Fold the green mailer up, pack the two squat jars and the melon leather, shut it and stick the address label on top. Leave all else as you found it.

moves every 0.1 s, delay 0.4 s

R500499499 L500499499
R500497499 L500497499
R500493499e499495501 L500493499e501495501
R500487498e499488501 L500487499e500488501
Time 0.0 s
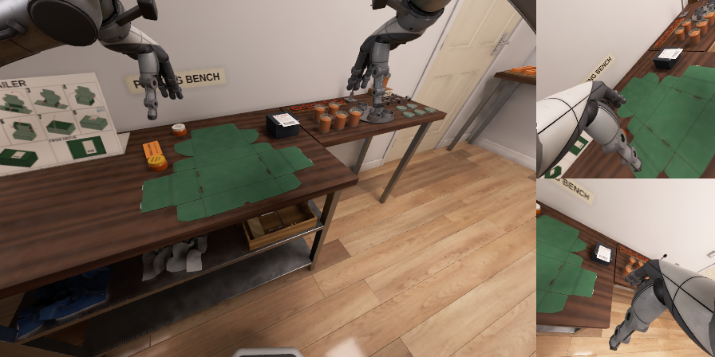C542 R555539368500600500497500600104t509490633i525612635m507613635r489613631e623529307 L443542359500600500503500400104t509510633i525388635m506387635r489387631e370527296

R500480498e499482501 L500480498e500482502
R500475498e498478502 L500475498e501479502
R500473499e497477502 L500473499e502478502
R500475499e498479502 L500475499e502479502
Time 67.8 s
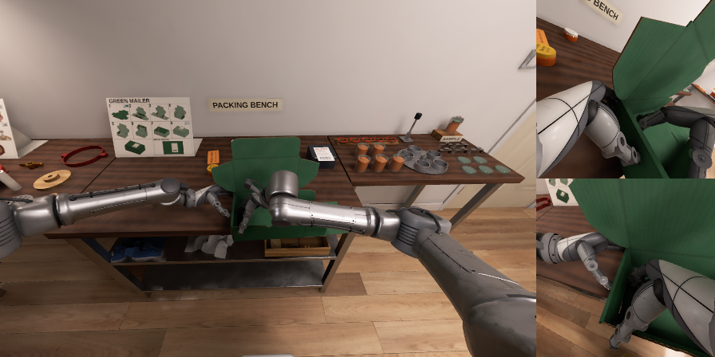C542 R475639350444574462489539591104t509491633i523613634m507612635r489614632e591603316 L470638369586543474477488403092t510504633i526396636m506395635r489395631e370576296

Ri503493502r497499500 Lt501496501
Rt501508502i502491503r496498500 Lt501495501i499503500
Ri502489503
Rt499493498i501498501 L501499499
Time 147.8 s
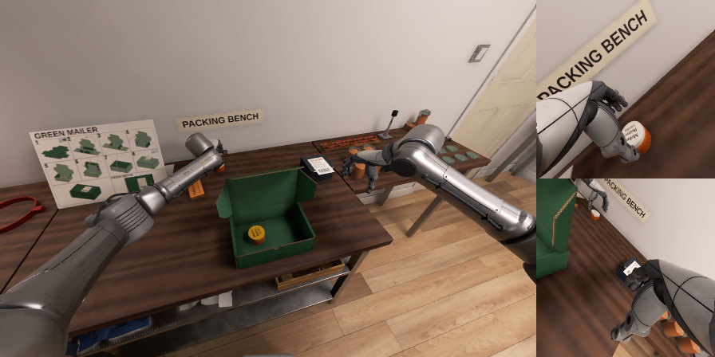C542 R576615375499600501449499586085t510500634i525601636m506602635r488602632e637590283 L440639440499597526503526403083t511498634i525398636m507400636r489399632e414596317

Lt501496500i500502500m500505500r500505500
Lt501496500i500502500m500505500r500505500
Lt501496500i500502499m500505499r500505500
L500499499t501496500i500502499m500505499r500505500
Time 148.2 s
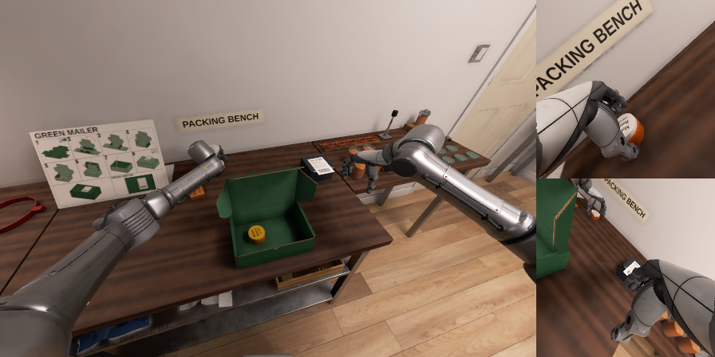C542 R576615375499600501449499586085t510500634i525601636m506602635r488602632e637590283 L440645440499597526503526404073t511493634i525401636m506406636r489404632e416599316

Lt501496500i500503500m500505500r500505500
Lt501496500i500506500m500505500r500505500
Lt500501500m500500501r500505500
Li500505500m500499500r500505500
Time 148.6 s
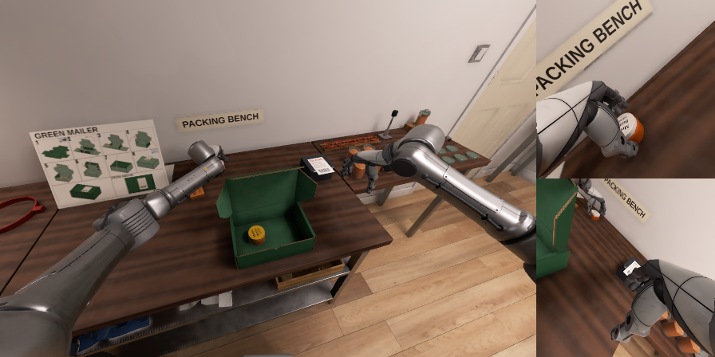C542 R576615375499600501449499586085t510500634i525601636m506602635r488602632e637590283 L440645440499596526503526404065t512489634i524403636m506412636r489410632e416599317

Li500505500r500505500
Li500505500r500505500
Li500505500r500506500
Li500505500r500501500
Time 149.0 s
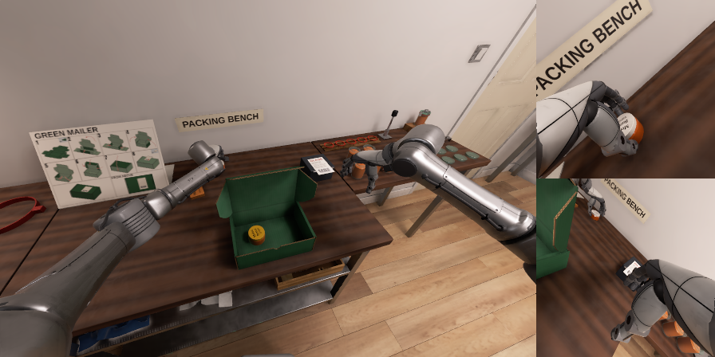C542 R576615375499600501449499586085t510500634i525601636m506602635r488602632e637590283 L440645440499596526503526404059t512487634i524409635m506415636r489416632e417599317

Li500505500
Li500505500
L499499498i500505500
Li500505500
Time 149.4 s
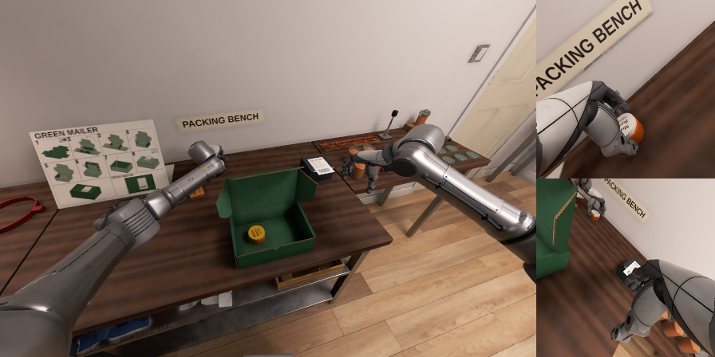C542 R576615375499600501449499586085t510500634i525601636m506602635r488602632e637590283 L440645440499596526503526404058t512488634i524414635m506414635r489421632e417599317

L498498498i500505500
Lt500495500i500501500m500501500r500501500
L499499498t501490499i500502499m500502499r500502499
Lt501485499i500504499m500504499r500502499
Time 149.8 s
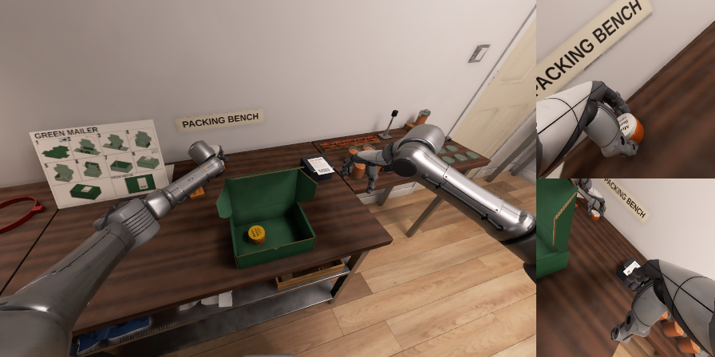C542 R576615375499600501449499586085t510500634i525601636m506602635r488602632e637590283 L440645440499596526503526404055t512488634i524420635m506414635r489421632e416599317

Lt501487499i500506499
Lt501487499i499508499m500504500
Lt500488499
Lt500488499
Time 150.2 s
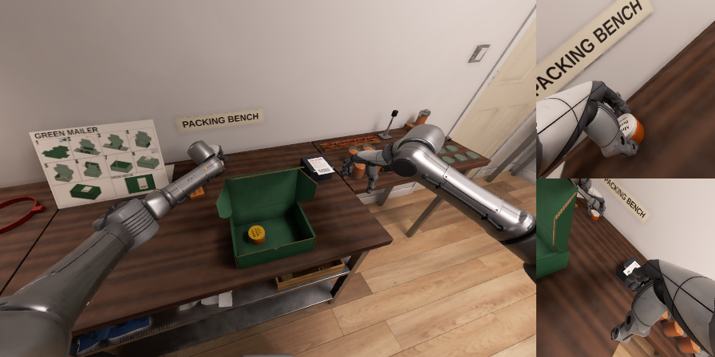C542 R576615375499600501449499586085t510500634i525601636m506602635r488602632e637590283 L440645440499596526504526404053t512487634i525422636m506415635r489421632e416599316

Lt500488499
Lt500487499
Lt500487498
L499493498t500487498
L499482497t500487498e494491503
L499470493500501500500t500487499
L497462485t500487499
L496467473500506500500t500487499
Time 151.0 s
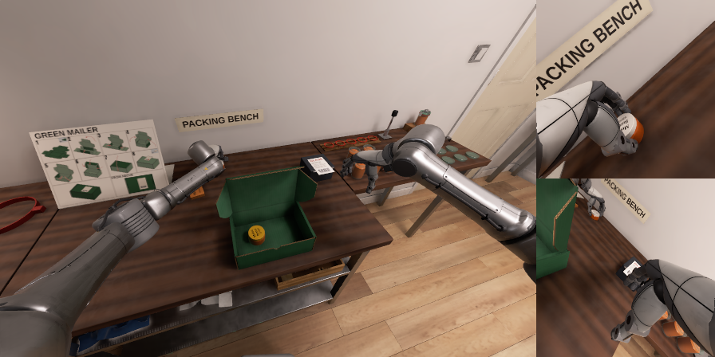C542 R576615375499600501449499586085t510500634i525601636m506602635r488602632e637590283 L440645440499597526503526404050t513486634i525422636m506416635r489421631e416599316

L494478458500513500500t500487499
L493488448499518499500t500487498e445500469
L493493443499520499500t500487498e445496466
L494495441499520500500t500487498e449492465
